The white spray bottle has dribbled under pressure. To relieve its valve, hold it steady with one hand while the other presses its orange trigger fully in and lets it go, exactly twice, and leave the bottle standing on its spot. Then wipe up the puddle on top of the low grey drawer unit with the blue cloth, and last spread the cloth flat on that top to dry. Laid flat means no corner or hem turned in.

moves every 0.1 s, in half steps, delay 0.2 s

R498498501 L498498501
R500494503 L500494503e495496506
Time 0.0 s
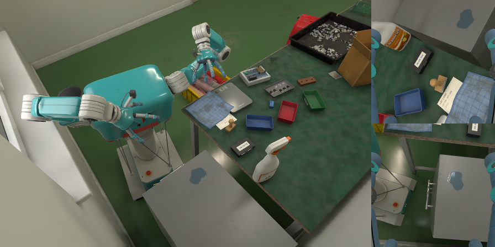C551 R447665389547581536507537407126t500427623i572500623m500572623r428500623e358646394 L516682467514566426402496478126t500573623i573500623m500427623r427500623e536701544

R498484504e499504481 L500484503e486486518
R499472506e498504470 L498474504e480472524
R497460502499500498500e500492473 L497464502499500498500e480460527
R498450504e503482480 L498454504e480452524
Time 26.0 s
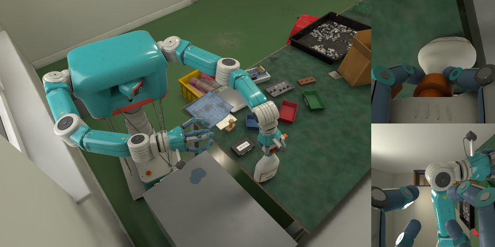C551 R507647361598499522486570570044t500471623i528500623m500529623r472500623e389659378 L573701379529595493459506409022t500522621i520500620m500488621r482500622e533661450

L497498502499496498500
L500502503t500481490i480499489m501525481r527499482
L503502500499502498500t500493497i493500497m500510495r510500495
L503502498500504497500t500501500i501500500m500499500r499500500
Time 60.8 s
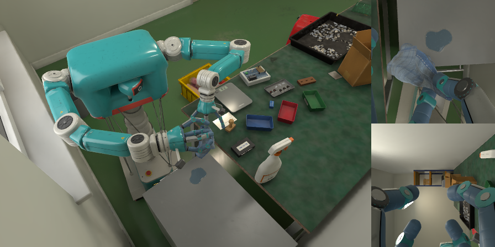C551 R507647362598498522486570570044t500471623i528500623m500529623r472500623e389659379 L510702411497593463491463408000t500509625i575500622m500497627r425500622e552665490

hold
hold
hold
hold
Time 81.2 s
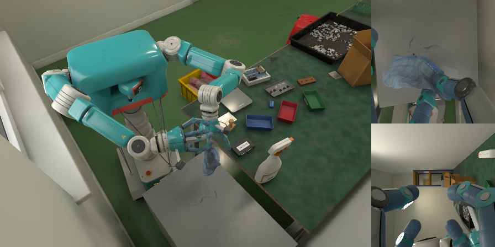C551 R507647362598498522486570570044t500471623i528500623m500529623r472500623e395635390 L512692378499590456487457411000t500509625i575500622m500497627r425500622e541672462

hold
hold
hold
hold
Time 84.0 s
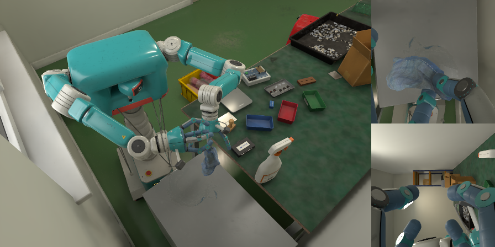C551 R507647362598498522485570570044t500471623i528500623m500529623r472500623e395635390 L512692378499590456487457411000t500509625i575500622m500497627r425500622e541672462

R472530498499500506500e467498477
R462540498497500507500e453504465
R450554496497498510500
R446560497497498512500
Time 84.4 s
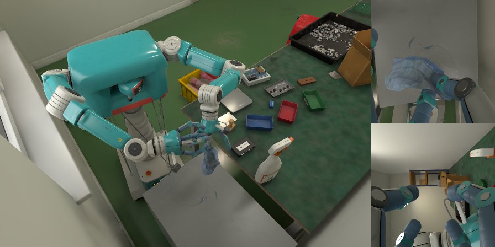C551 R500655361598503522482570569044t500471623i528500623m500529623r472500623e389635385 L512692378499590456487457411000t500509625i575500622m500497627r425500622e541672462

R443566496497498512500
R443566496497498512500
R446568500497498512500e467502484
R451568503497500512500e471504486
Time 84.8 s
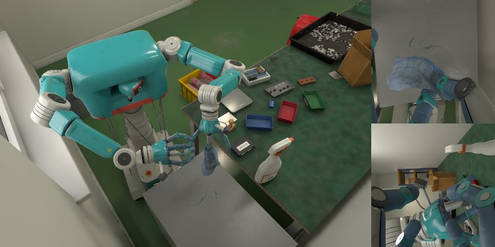C551 R488671359597513523475570567044t500471623i528500623m500529623r472500623e379635379 L512692378499590456487457411000t500509625i575500622m500497627r425500622e541672462

R457568511495500511500e475510486
R461572518495498511500e484514487
R469576525497498512500
R475576530498498511500
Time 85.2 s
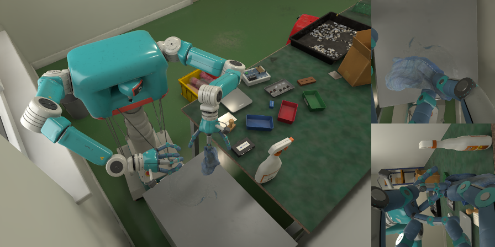C551 R479685361595520522470570565044t500471623i528500623m500529623r472500623e373637376 L512692378499590456487457411000t500509625i575500622m500497627r425500622e541672462

R476576532498498511500
R476574532497498512500e496526491
R479566530497498510500e500524493
R483556524499498508500
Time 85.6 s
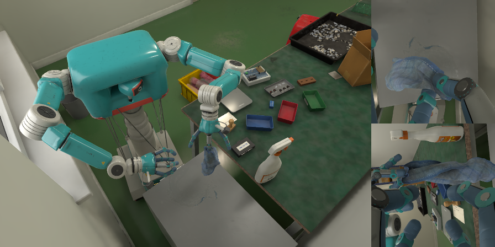C551 R473705368592530523462568563044t500471623i528500623m500529623r472500623e371642374 L512692378499590456487457411000t500509625i575500622m500497627r425500622e541672462

R486540518499500506500
R491526511498500504500
R495510506
hold
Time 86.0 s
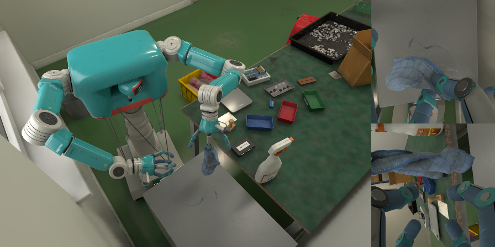C551 R471713371591534523460567562044t500471623i528500623m500529623r472500623e370647372 L512692378499590456487457411000t500509625i575500622m500497627r425500622e541672462

hold
hold
hold
R501496502
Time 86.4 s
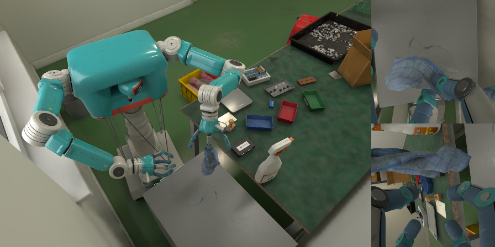C551 R471714372591534523459567562044t500471623i528500623m500529623r472500623e370647372 L512692378499590456487457411000t500509625i575500622m500497627r425500622e541672462

R502498499
R502498499
hold
hold
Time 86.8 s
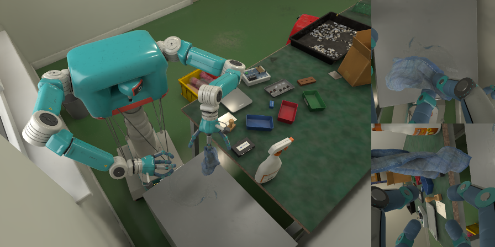C551 R471714371591534523459567562044t500471623i528500623m500529623r472500623e370648372 L512692378499590456487457411000t500509625i575500622m500497627r425500622e541672462

L498498504500498500500
L498498504500494500500
L496496505500490503500
L493496507499488506500
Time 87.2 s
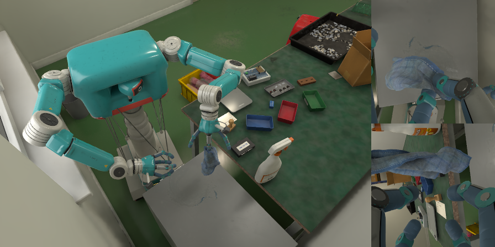C551 R471714371591534523459567562044t500471623i528500623m500529623r472500623e370648372 L512692379500590456490457411000t500509625i575500622m500497627r425500622e541672462

L490496510500482507500
L489496513502478506500
L487496512500476507500
L485496513501474509500
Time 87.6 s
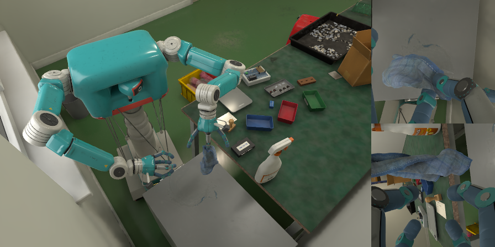C551 R471714371591534523459567562044t500471623i528500623m500529623r472500623e370648372 L510692380502590457503457410000t500509625i575500622m500497627r425500622e541673462

L486496515503472510500
L485494513500472510500
L486496515500472510500
L486496515501474509500
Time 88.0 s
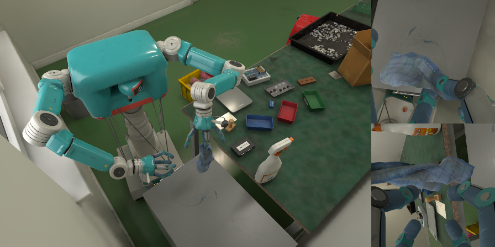C551 R471714371591534523459567562044t500471623i528500623m500529623r472500623e370648372 L507692383504590457525458413000t500509625i575500622m500497627r425500622e541673462

L487496512501476509500
L488494511501478509500
L491496511500480507500
L493496510501484504500
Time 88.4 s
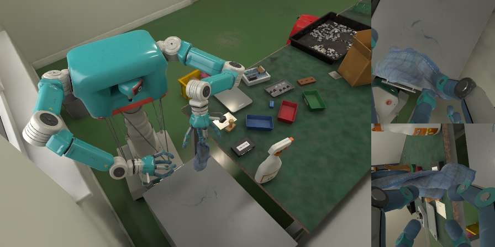C551 R471714371591534523459567562044t500471623i528500623m500529623r472500623e370648372 L504692386506591459544461419000t500509625i575500622m500497627r425500622e540674461

L495496506501490504500
L495496503501494502500
hold
hold
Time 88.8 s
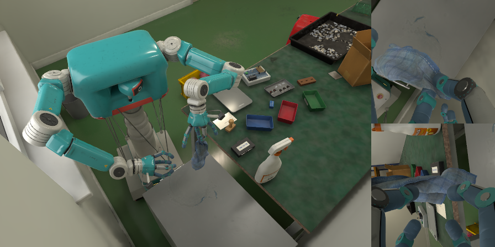C551 R471714371591534523459567562044t500471623i528500623m500529623r472500623e370648372 L503692387507591460552463423000t500509625i575500622m500497627r425500622e540674460

hold
hold
hold
L498496501
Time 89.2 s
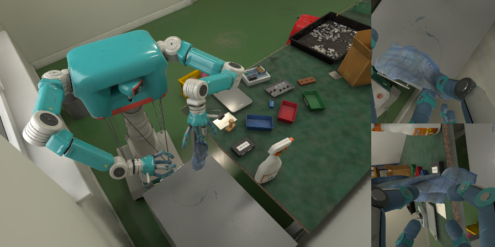C551 R471714371591534523459567562044t500471623i528500623m500529623r472500623e370648372 L503692387507591460552463423000t500509625i575500622m500497627r425500622e540674460

L498496501498500501500
hold
hold
hold
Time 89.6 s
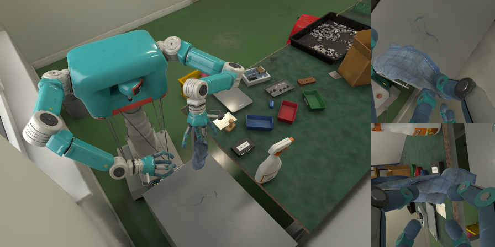C551 R471714371591534523459567562044t500471623i528500623m500529623r472500623e370648372 L503691387506591460552462423000t500509625i575500622m500497627r425500622e540674460

hold
hold
hold
hold
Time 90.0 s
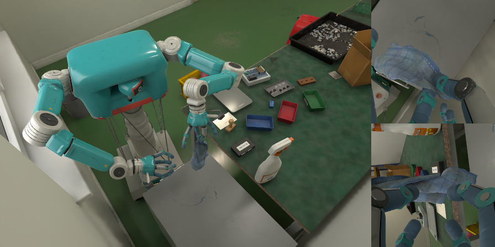C551 R471714371591534523459567562044t500471623i528500623m500529623r472500623e370648372 L503691387506591460552462423000t500509625i575500622m500497627r425500622e540674460

hold
hold
hold
hold
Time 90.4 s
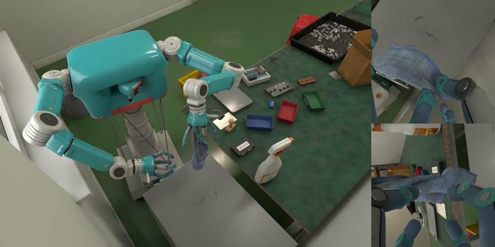C551 R471714371591534523459567562044t500471623i528500623m500529623r472500623e370648372 L503692387506591460552462423000t500509625i575500622m500497627r425500622e540674460

hold
hold
R507500503500496500500t500505500i495500500m500495500r505500500
R516502506500492500500
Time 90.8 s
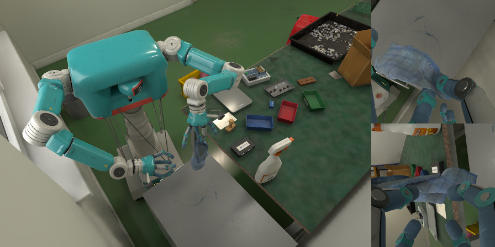C551 R471714371591534523459567562044t500471623i528500623m500529623r472500623e370648372 L503691387506591460552462423000t500509625i575500622m500497627r425500622e540674460

R529506509500488500500t500505500i495500500m500495500
R540512511500484500500t500502500i498500500
R549516514500480500500t500508497i489500496m500489496r511500496e560538519
R556518517500478500500t500502500i498500500m500498500r503500500e561552523 Le499504498
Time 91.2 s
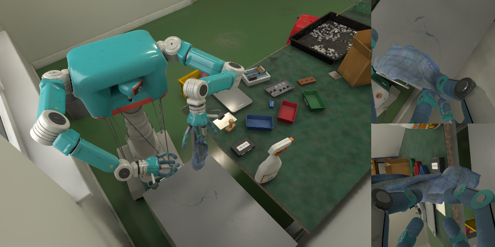C551 R477716373589534531454567558033t500477623i524500623m500524623r476500623e379650375 L503691387506591460552462423000t500509625i575500622m500497627r425500622e540674460

R552516514500478500500t500507497i490500496m500490496r510500496e558560523
R545510512502482499500t500498501i503500501m500503501r497500501e547556525
R533510511502488499500i503500502m500503502r497500502e534548520
R520504508500492500500e522532514
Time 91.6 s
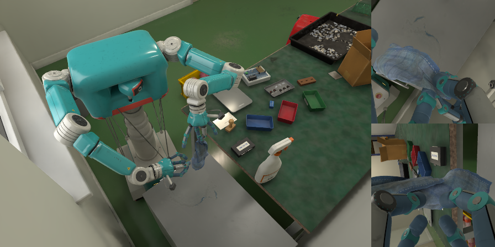C551 R488720376582534546444566550021t500482621i516500621m500516621r484500620e391662380 L503691387506591460552462423000t500509625i575500622m500497627r425500622e540674460

R508500501
R501498502i501500500
R498498501
hold
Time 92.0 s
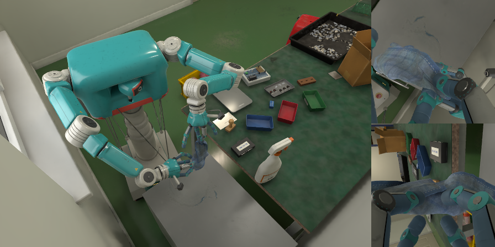C551 R491722377580534549442566548029t500479623i521500623m500521623r479500623e394666382 L503691387506591460552462423000t500509625i575500622m500497627r425500622e540674460

hold
R502498503
R506500505
R514504510
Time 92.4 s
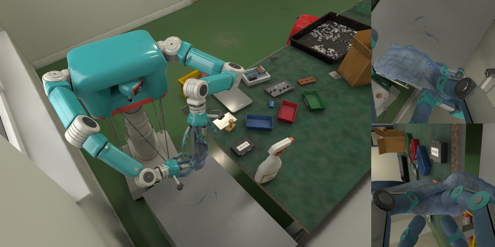C551 R491721377580534549443566548029t500479623i521500623m500521623r479500623e394666382 L503691387506591460552462423000t500509625i575500622m500497627r425500622e540674460

R519506513
R524508517
R527510517
R525510514
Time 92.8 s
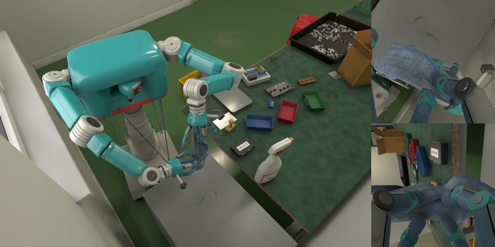C551 R496723379580534549442566548029t500479623i521500623m500521623r479500623e398670385 L503692387506591460552462423000t500509625i575500622m500497627r425500622e540674460

R521508512
R514504510
R509502509
hold
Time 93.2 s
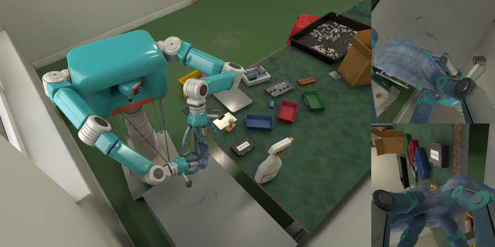C551 R501726382580534549442566548029t500479623i521500623m500521623r479500623e402675389 L503691387506591460552462423000t500509625i575500622m500497627r425500622e540674460

hold
Rt500503500i496500500m500495500r505500500
Rt500504500i495500500m500494500
Ri495500500r506500500
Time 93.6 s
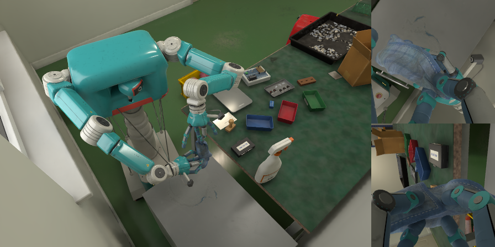C551 R501726382580534549442566548027t500480623i521500623m500520624r480500623e402675389 L503691387506591460552462423000t500509625i575500622m500497627r425500622e540674460

Rt500504501i495500500m500494500r506500500
Rt500504501i495500500m500494500r506500500
Rt500505500i495500500m500494500r506500500
Rt500506500i495500500m500494500r506500500
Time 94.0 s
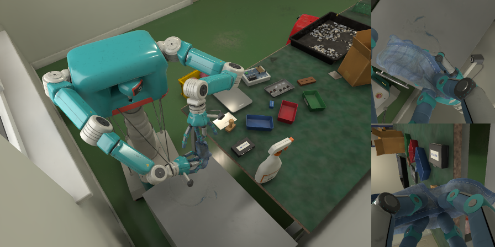C551 R501726382580534549442566548014t500485624i514500623m500513624r487500624e402675389 L503692387506591460552462423000t500509625i575500622m500497627r425500622e540674460

Rt500506500i495500500m500494500r506500500
Rt500505500i494500500m500493499r507500499
Rt500506500i494500500m500492501r508500501
Rt500508498i493500499m500491500r509500500
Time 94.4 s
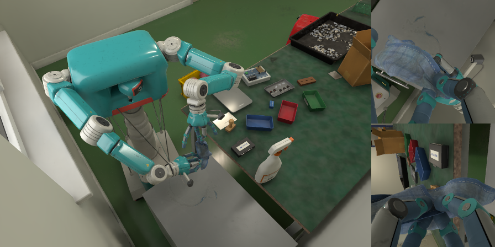C551 R501726382580534549442566548005t500490625i510500624m500508625r491500625e402675389 L503692387506591460552462423000t500509625i575500622m500497627r425500622e540674460

Rt500508498i490500501m500490499r511500499
Rt500504498i490500500r509500498
Rt500510495i484500494m500485493r516500493
Rt500521487i471500478m500468480r534500479
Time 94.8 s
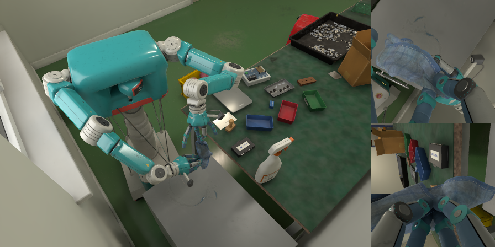C551 R501726382580534549442566548002t500491626i508500628m500507628r491500629e402675389 L503692387506591460552462423000t500509625i575500622m500497627r425500622e540674460

Rt500530478i460500461m500455463r547500462
Rt500533474i457500454m500453456r550500454
Ri457500456
Rt500532474
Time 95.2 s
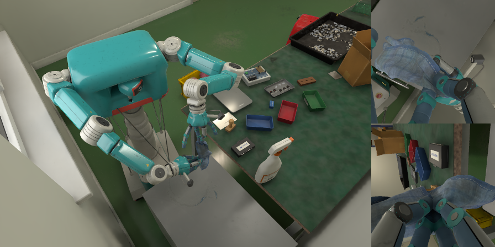C551 R501726382580534549442566548000t500492625i507500627m500504627r493500628e402675389 L503692387506591460552462423000t500509625i575500622m500497627r425500622e540674460

hold
hold
hold
hold
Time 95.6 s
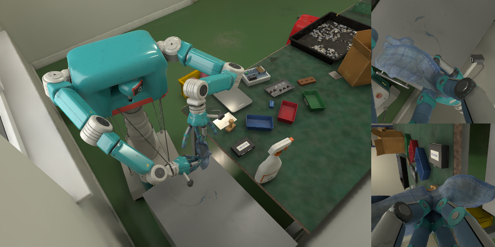C551 R501726382580534549442566548000t500492625i507500627m500504627r493500628e402675389 L503692387506591460552462423000t500509625i575500622m500497627r425500622e540674460

hold
hold
hold
hold
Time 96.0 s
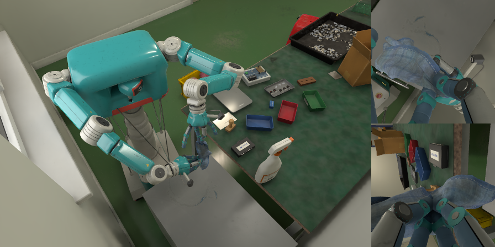C551 R501726382580534549442566548000t500492625i507500627m500504627r493500628e402675389 L503692387506591460552462423000t500509625i575500622m500497627r425500622e540674460

hold
R498498504 L504498499499502498500
R496496505498500501500 L510498497499506498500
R496496508498502504500 L518502494498510497500
